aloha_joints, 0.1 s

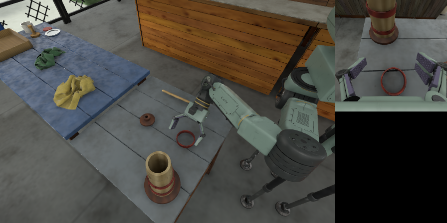R joints -75 108 89 137 115 104 -127, 631 183 105, 33 63 -70, 91 -42 5, 115. Torso joints 558. Base. Camera 583 558 736, 18 -61 -77, -97 -25 -4
[-1.302, 1.887, 1.559, 2.394, 2.000, 1.808, -2.221, 0.96, 0.558, 0.000, 0.000, 0.000]

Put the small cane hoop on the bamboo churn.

[-1.203, 1.878, 1.604, 2.426, 1.955, 1.809, -2.330, 0.96, 0.558, 0.000, 0.000, 0.000]
